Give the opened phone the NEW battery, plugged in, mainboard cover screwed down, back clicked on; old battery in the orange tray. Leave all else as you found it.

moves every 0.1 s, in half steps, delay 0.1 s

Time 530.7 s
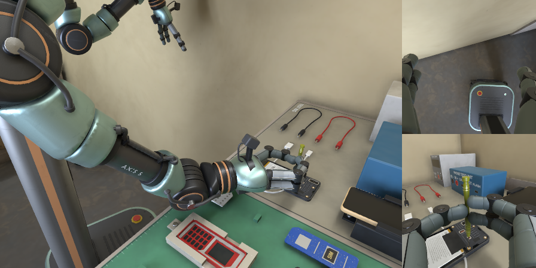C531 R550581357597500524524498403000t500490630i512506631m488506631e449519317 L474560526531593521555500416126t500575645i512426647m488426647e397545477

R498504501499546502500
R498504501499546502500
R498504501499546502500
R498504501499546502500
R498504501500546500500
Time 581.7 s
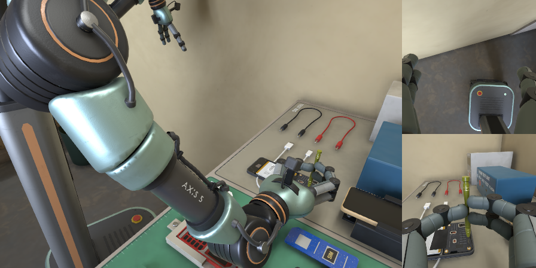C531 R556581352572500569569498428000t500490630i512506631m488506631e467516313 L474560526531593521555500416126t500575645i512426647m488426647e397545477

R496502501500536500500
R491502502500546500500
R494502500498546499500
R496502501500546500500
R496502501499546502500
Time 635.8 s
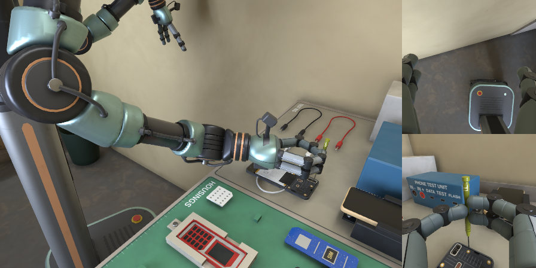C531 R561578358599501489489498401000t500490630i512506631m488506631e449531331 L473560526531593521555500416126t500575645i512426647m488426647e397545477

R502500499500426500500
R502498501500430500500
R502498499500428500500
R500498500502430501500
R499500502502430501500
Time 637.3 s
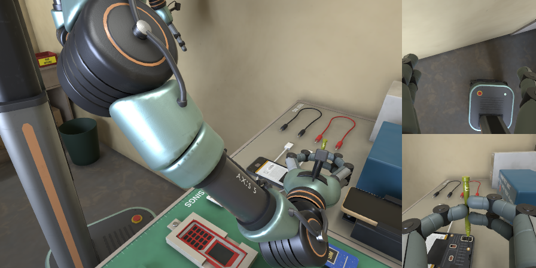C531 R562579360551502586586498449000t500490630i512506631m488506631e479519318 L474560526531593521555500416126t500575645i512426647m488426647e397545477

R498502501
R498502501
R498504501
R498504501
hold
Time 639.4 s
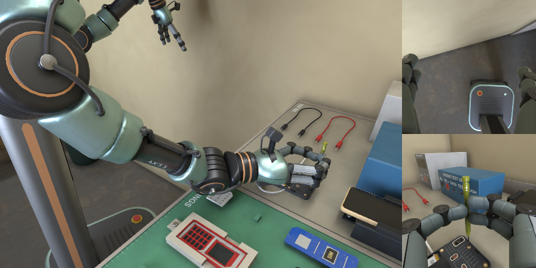C531 R562581359599502514515498401000t500490630i512506631m488506631e453524322 L474560526531593521555500416126t500575645i512426647m488426647e397545477

R498502501500546500500
R498502501499546502500
R498500501499546502500
R498500501500546500500
R498500501500548500500
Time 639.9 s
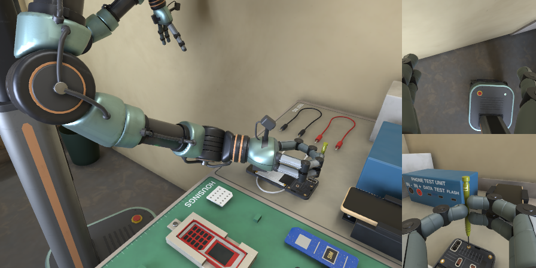C531 R561581358597502474474498403000t500490630i512506631m488506631e448534337 L474560526531593521555500416126t500575645i512426647m488426647e397545477

R497500503502546501500
R499500504502546501500
R499500502500546500500
R499500502499546502500
R499500502500546500500
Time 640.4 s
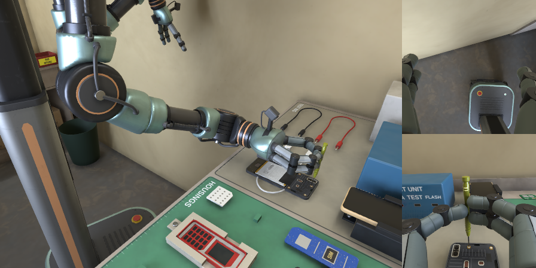C531 R561581358578502437438498422000t500490630i512506631m488506631e454542356 L474560526531593521555500416126t500575645i512426647m488426647e397545477

R499500502500542500500
R498496499500526500500
R499494498502510501500
R499490498
R499486498500494500500
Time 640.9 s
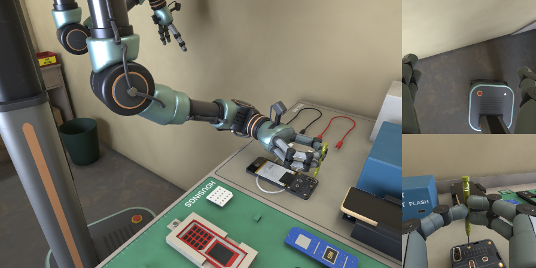C531 R561580358561502421421498439000t500490630i512506631m488506631e464545367 L474560526531593521555500416126t500575645i512426647m488426647e397545477

R499488496501462498500
R500492494501426498500
R496494491499396498500
R498494493499384498500
R497500495500394500500
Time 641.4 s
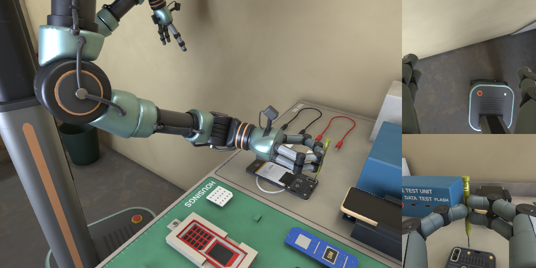C531 R561578358593501464464498407000t500490630i512506631m488506631e450539347 L474560526531593521555500416126t500575645i512426647m488426647e397545477

R501502498499410502500
R502502501499422502500
R502500501499424502500
R501500498500426500500
R501498498500430500500
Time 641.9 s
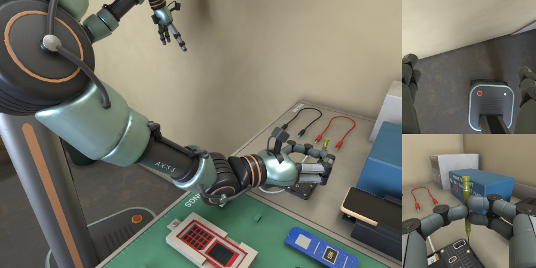C531 R562578359592502539539498408000t500490630i512506631m488506631e457520316 L474560526531593521555500416126t500575645i512426647m488426647e397545477

R500500500500442500500
R499502502500454500500
R497502503501474502500
hold
hold
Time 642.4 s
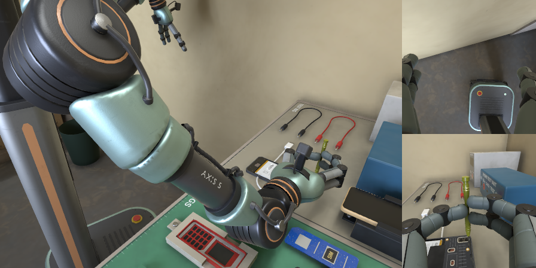C531 R562579359570502571571498430000t500490630i512506631m488506631e470517314 L474560526531593521555500416126t500575645i512426647m488426647e397545477

hold
hold
hold
R498500501
R498502501
R498502501
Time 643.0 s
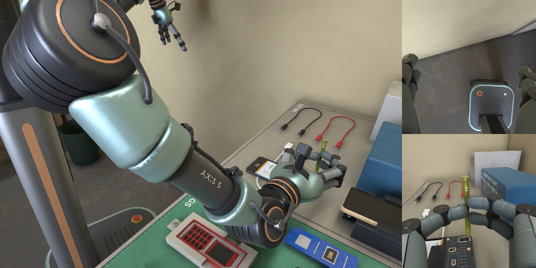C531 R562579360570502571571499430000t500490630i512506631m488506631e470517314 L474560526531593521555500416126t500575645i512426647m488426647e397545477

R498502501
R498504501
R498504499
hold
R498500499
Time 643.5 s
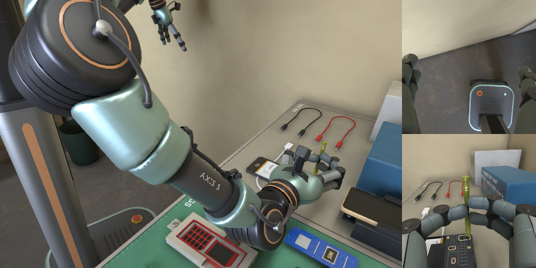C531 R562581360570502571571499430000t500490630i512506631m488506631e470518315 L474560526531593521555500416126t500575645i512426647m488426647e397545477

hold
hold
R496500501498518499500
R494502500498536499500
R492502500500546500500
R494502500500546500500
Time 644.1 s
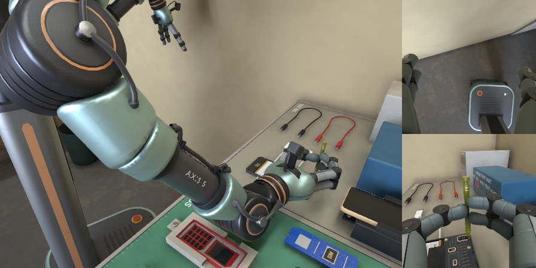C531 R562581360581502559559498419000t500490630i512506631m488506631e466518315 L474560526531593521555500416126t500575645i512426647m488426647e397545477

R496502501500546500500
R496502501500546500500
R496502501500546500500
R496502501499548502500
R498502501499546502500
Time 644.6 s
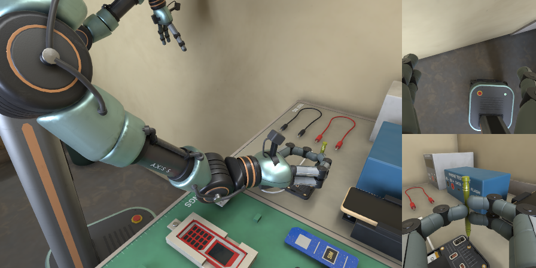C531 R561581359597501523523498403000t500490630i512506631m488506631e455523320 L474560526531593521555500416126t500575645i512426647m488426647e397545477

R498502501500546500500
R497502503500548500500
R497502503499548502500
R498502501499546502500
R498502501500546500500
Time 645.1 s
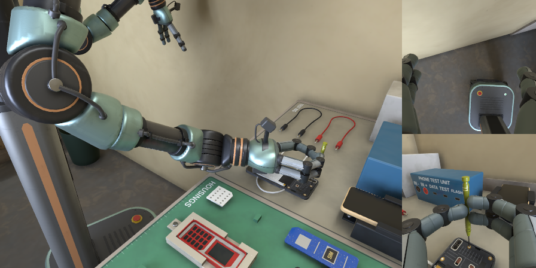C531 R561581359598502482482498402000t500490630i512506631m488506631e449533334 L474560526531593521555500416126t500575645i512426647m488426647e397545477

R498500501500546500500
R498500501502548501500
R499500502502548501500
R499500504499544502500
R499498502499528502500
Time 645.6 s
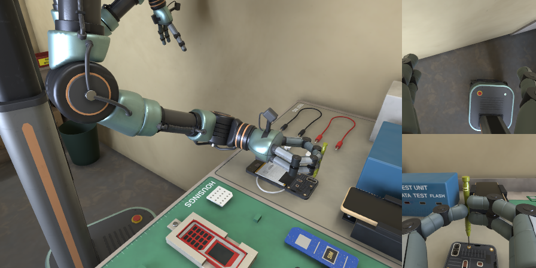C531 R561581358583502444444498417000t500490630i512506631m488506631e452541352 L474560526531593521555500416126t500575645i512426647m488426647e397545477

R499494498
R499490498
R499486498501494498500
R499488496501462498500
R500492494501428498500
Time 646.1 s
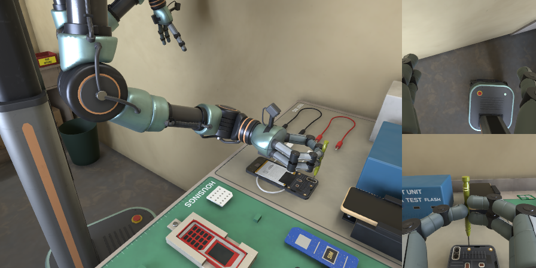C531 R561579358580502441441498420000t500490630i512506631m488506631e454543357 L474560526531593521555500416126t500575645i512426647m488426647e397545477

R496496493500412500500
R497496495500410500500
R501498498500414500500
R502500499500420500500
R501500498500426500500
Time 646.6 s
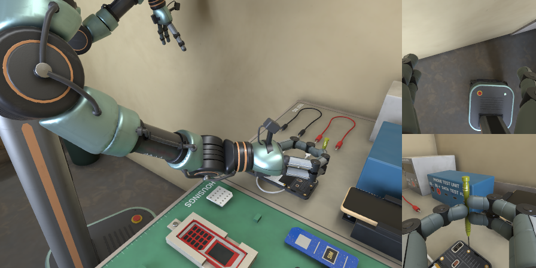C531 R561578359599502512512498401000t500490630i512506631m488506631e451526325 L473560525531593521555500416126t500575645i512426647m488426647e397545477

R501500498500428500500
R501498498500428500500
R502498501500428500500
R501498502500430500500
R499502502499442502500
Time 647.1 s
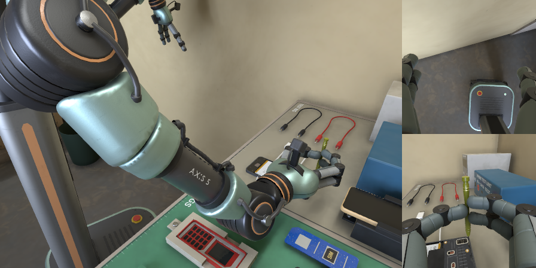C531 R562578359573502568568497427000t500490630i512506631m488506631e467516313 L474560526531593521555500416126t500575645i512426647m488426647e397545477

R499502502499452502500
R497502503499472502500
hold
hold
hold
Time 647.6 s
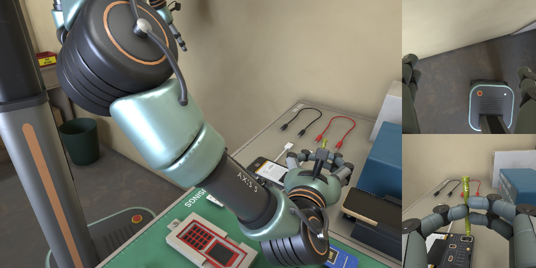C531 R562579360551503586586498449000t500490630i512506631m488506631e478519318 L474560526531593521555500416126t500575645i512426647m488426647e397545477

hold
hold
R498500501
R498502501
R498502501
R498502501
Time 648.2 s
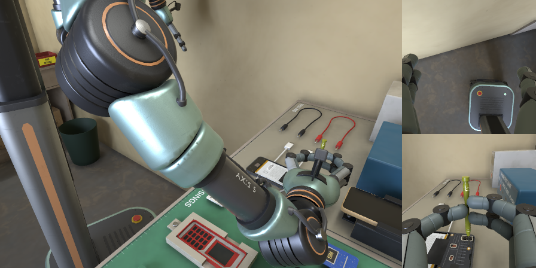C531 R561580360551503586586498449000t500490630i512506631m488506631e478519318 L474560526531593521555500416126t500575645i512426647m488426647e397545477

R498504501
R498504499
hold
hold
hold
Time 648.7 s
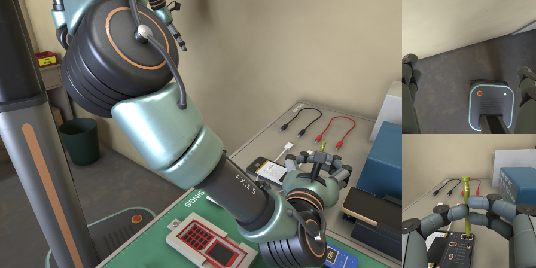C531 R561581360551502586586498449000t500490630i512506631m488506631e479521319 L474560526531593521555500416126t500575645i512426647m488426647e397545477

R496500499500518500500
R492502498500536500500
R490502499500544500500
R492502500500548500500
R494502500500548500500
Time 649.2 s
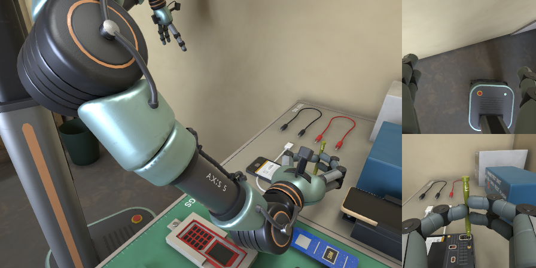C531 R561581360570502572572498430000t500490630i512506631m488506631e471518316 L474560526531593521555500416126t500575645i512426647m488426647e397545477

R496502501500546500500
R496502501499546502500
R496502501499546502500
R496502501500546500500
R496502501500546500500
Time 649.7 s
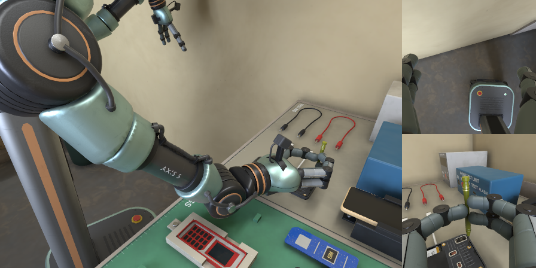C531 R561581359593502538538498407000t500490630i512506631m488506631e459520316 L474560526531593521555500416126t500575645i512426647m488426647e397545477

R496502501499546502500
R498502501499546502500
R498502501500548500500
R498502501500546500500
R496502501500546500500
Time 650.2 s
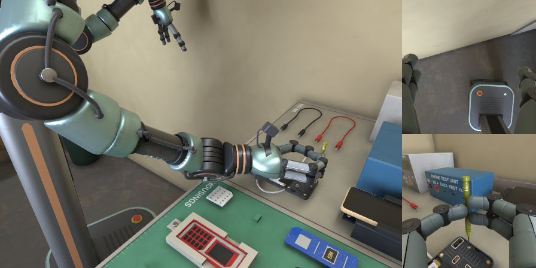C531 R561581359600502498498498400000t500490630i512506631m488506631e450528327 L474560526531593521555500416126t500575645i512426647m488426647e397545477

R498500501502548501500
R497500503501546502500
R497500503499546502500
R498500501500546500500
R498500501500548500500
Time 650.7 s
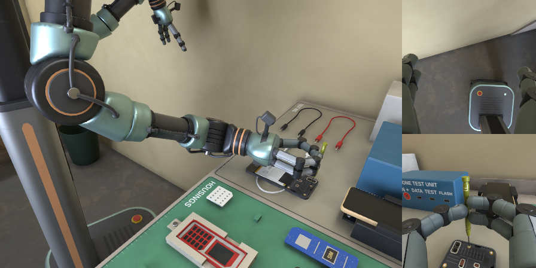C531 R561581358591502459459498409000t500490630i512506631m488506631e449538345 L474560526531593521555500416126t500575645i512426647m488426647e397545477

R499500504500546500500
R499500504500546500500
R499500502502544501500
R500500500502542501500
R498496499500528500500
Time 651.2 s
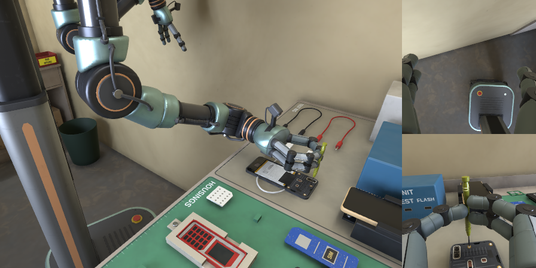C531 R560581358567502426426498433000t500490630i512506631m488506631e459544363 L474560526531593521555500416126t500575645i512426647m488426647e397545477

R498494499
R499490498
R499486496502494501500
R499488496500462500500
R500492494501426498500
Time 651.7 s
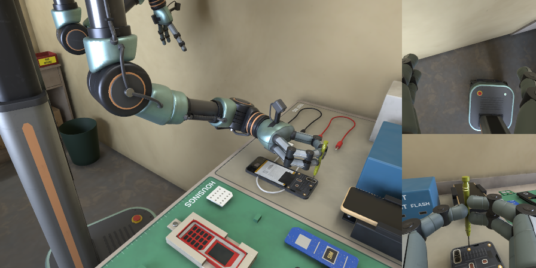C531 R561579358564503423423498436000t500490630i512506631m488506631e463545366 L474560526531593521555500416126t500575645i512426647m488426647e397545477

R496494491499398498500
R498494493501384498500
R497500497500392500500
R500502500499412502500
R502502499499424502500
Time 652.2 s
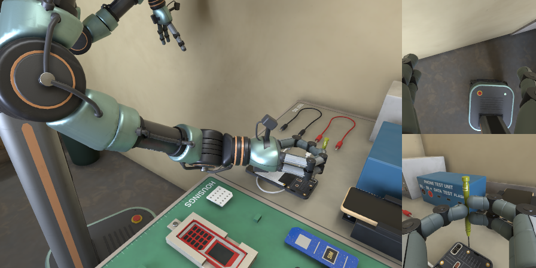C531 R561578358600501500500499400000t500490630i512506631m488506631e449530329 L473560525531593521555500416126t500575645i512426647m488426647e397545477

R502500499500428500500
R501500498500428500500
R500498500500430500500
R500500500500442500500
R499502502499454502500
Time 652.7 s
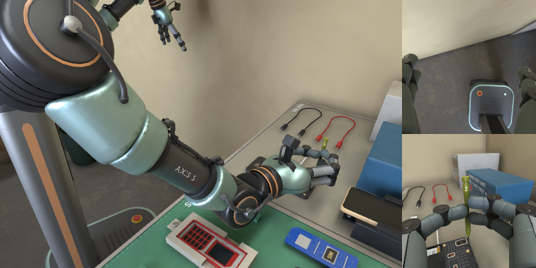C531 R562578359581502559559498419000t500490630i512506631m488506631e464516313 L474560526531593521555500416126t500575645i512426647m488426647e397545477

R497502503499474502500
R497498503500490500500
hold
hold
R498500499500500500500
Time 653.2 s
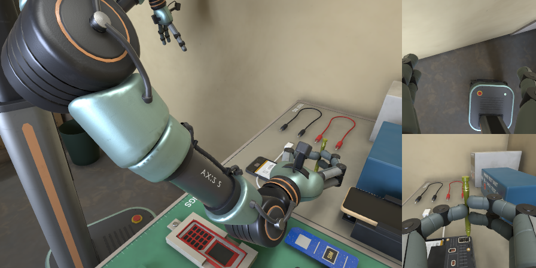C531 R562579360570502571571498430000t500490630i512506631m488506631e470516314 L474560526531593521555500416126t500575645i512426647m488426647e397545477

R498502501
R498504501
R498504501
R498504501
R498502501
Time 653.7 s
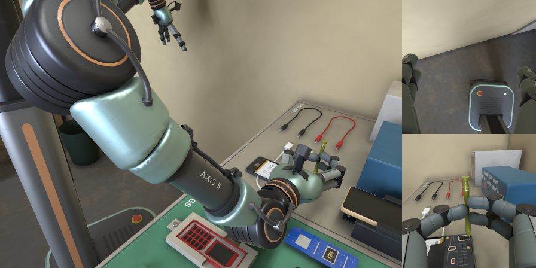C531 R562580360570503571571498430000t500490630i512506631m488506631e470517315 L474560526531593521555500416126t500575645i512426647m488426647e397545477

R498502499
R498500499
hold
hold
R496500499500518500500
R494502500500536500500
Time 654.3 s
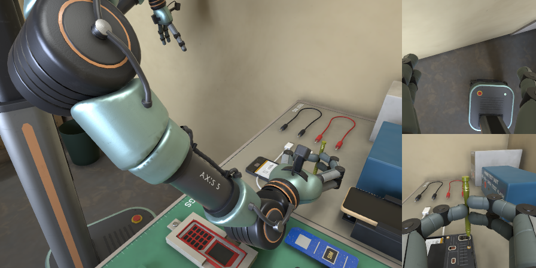C531 R562581360571502570571498429000t500490630i512506631m488506631e470518315 L474560526531593521555500416126t500575645i512426647m488426647e397545477

R491502502500546500500
R494502500500546500500
R496502501500546500500t500517488i500483487
R496502501500546500500
R496502501499546502500
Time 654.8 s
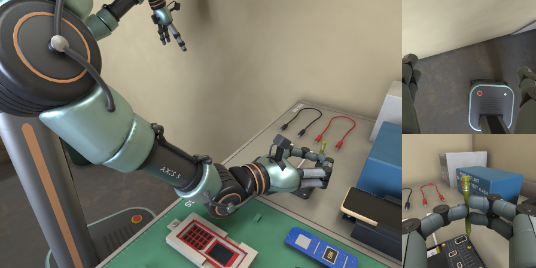C531 R561581360593502538538498407000t500490630i512506631m488506631e459520317 L474560526531593521555500416126t500575645i512426647m488426647e397545477

R496502501499548502500
R496502501499546502500
R496502501500546500500
R497502503500548500500
R497502503500546500500
